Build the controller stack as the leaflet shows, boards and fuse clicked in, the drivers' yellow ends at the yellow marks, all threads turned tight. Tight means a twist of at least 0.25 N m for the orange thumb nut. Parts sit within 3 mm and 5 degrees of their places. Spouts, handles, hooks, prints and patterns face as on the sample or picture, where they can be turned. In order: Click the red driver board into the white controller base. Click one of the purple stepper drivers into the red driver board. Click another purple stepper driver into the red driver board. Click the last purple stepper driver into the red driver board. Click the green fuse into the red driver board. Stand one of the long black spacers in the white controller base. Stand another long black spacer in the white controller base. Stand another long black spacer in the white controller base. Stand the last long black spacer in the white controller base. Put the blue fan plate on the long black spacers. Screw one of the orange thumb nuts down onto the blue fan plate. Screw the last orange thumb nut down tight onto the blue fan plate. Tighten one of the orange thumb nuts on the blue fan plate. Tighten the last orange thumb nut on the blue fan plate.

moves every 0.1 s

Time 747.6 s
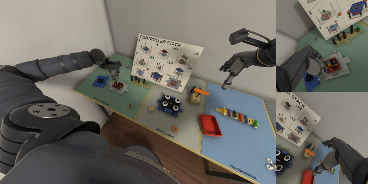C553 R591566319500600500545500589096t515488623i521606624m504606625r487607622l472604602e630554244 L462613365496599488465487407013t514473625i515434626m507457569r490459561l478460556e387558307 E527553

L473487505499521501500m500500504r500500504l500500503
L466488507499525501500m500500502r500500502l500500502
L462490509499527500500m499500502r500500502l500500502
L461492509500527500500m499500502r500500502
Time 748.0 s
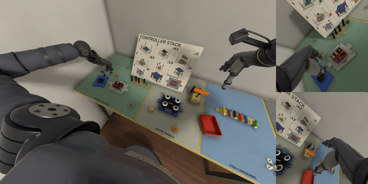C553 R591566319500600500545500589096t515488623i521606624m504606625r487607622l472604602e630554244 L448608368491599489434485426014t515473625i515433626m506457572r490460565l478461559e382548300 E527553

L462494508500527501500r500500502
L463494508500527501500m500499502
L468495507500524501500
L473496505500520501500
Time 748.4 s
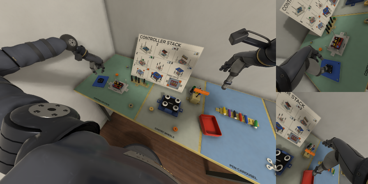C553 R591566319500600500545500589096t515488623i521606624m504606625r487607622l472604602e630554244 L433606371486599493413485454014t515473625i515433626m506456574r490460566l478461559e380544297 E527553

L481497503500513501500
L487498502500506500500
L494499501500502500500
L498500500
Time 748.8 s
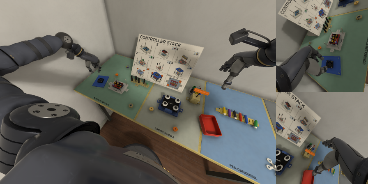C553 R591566319500600500545500589096t515488623i521606624m504606625r487607622l472604602e630554244 L428605372486599494409485461014t515473625i515433626m506456574r490460566l478461559e380544297 E527553

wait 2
B500500499
B500500491
B500500476
R501500499 L501500500 B500500459
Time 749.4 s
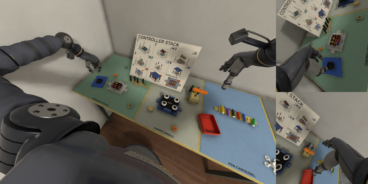C553 R591566319500600500545500589096t515488623i521606624m504606625r487607622l472604602e630554244 L428605372486599494409485461014t515473625i515433626m506456575r490460566l478461559e381544297 E527553

R503500499 L503499500 B500500445
L503499500 B500500435
R502500499 L502499500500501500500 B500500430
B500500430
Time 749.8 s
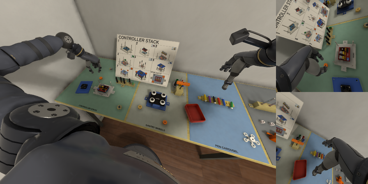C553 R591566318500600500545500589096t515488623i521606624m504606625r487607622l472604602e630554244 L428605372486599494409484462014t515473625i515433626m506456575r490460566l478461559e380545297 E527553

B500500435
B500500444
B500500457
R499500500 B500500473
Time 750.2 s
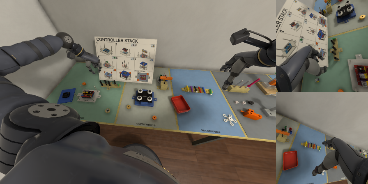C553 R591566318500600500545500589096t515488623i521606624m504606625r487607622l472604602e630554244 L428605373485599494409484462014t515473625i515433626m506456575r490459566l478461559e380545298 E527553

R498500500 L498500500
R497500501 L497500499500499500500
hold
hold
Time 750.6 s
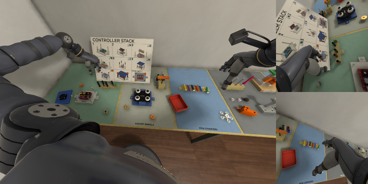C553 R591566319500600500545500589096t515488623i521606624m504606625r487607622l472604602e630554244 L428605372485599494409484461014t515473625i515433626m506456575r490459566l478461559e381544297 E527553

hold
L500500500
L495500500
L488500501
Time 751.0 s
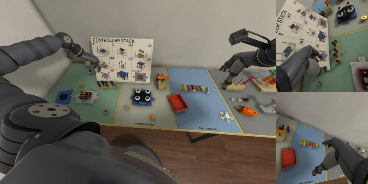C553 R591566319500600500545500589096t515488623i521606624m504606625r487607622l472604602e630554244 L427605372485599494409484461014t515473625i515433626m506456575r490459566l478461559e380544297 E527553

L477501502
L468502504
L463504509
L463507514
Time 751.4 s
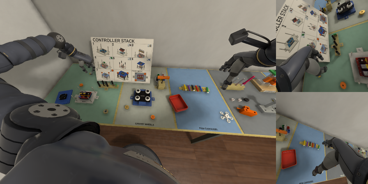C553 R591566319500600500545500589096t515488623i521606624m504606625r487607622l472604602e630554244 L415606375486599494409485461014t515473625i515433626m506456575r490459566l478461559e380543296 E527553

L469511520
L478514525
L487518530
L494521534
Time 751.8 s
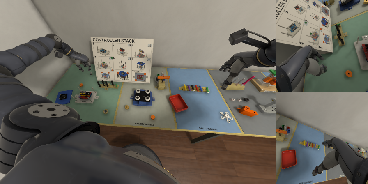C553 R591566319500600500545500589096t515488623i521606624m504606625r487607622l472604602e630554244 L405612385486599494409485461014t515473625i515433626m506456575r490459566l478461559e384553304 E527553

L498521532500501501500
L499519526
L500515515500500501500
L500511506
